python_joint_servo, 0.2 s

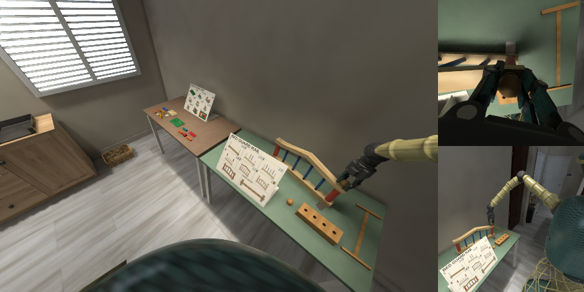R joints 126 37 13 94 -52 -42 -105, 761 -445 221, 0 -1 -100, -82 -57 0, 34. Torso joints 789. Base. Camera 128 28 883, 69 26 -68, 35 -94 0
arm.servo_j([2.198, 0.642, 0.222, 1.640, -0.902, -0.735, -1.840])
arm.gripper.move(0.034)
torso.move(0.789)
base.move(0.000, 0.000, 0.000)

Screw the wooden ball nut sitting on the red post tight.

arm.servo_j([2.209, 0.575, 0.148, 1.636, -0.780, -0.685, -1.489])
arm.gripper.move(0.000)
